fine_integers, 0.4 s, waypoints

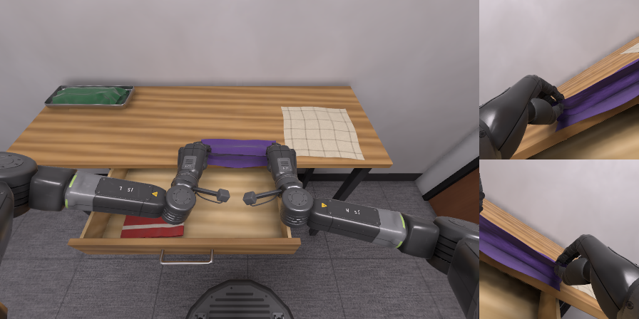R 503 -91 855, 66 10 -74, 75 1 67, 0, tips 13 48 122, 17 57 126, 4 54 125, -13 49 121, -27 52 110. L 511 106 854, 66 -10 -74, -74 1 -67, 0, tips 16 -52 121, 24 -57 126, 3 -52 124, -13 -49 121, -28 -51 110. Base. Head 0 50. Camera 87 0 1379, 61 0 -79, 0 -100 0
50298,-9117,85451,17806,18699,7810,0,1334,4804,12183,1685,5663,12576,388,5433,12489,-1294,4912,12119,-2714,5181,10966,51074,10623,85375,-17812,18668,-7851,0,1601,-5186,12060,2421,-5739,12624,338,-5199,12389,-1274,-4901,12115,-2775,-5146,10953,0,0,0,2,8720

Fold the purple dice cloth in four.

50109,-9150,84139,17687,18593,7934,0,1891,7083,10967,1947,3832,11852,459,4698,12143,-1295,4907,12121,-2710,5178,10967,50932,10668,84183,-17696,18580,-7903,0,1864,-7035,11011,1943,-3926,11849,416,-4677,12122,-1275,-4896,12116,-2769,-5142,10953,-2,12,-2,10,8717
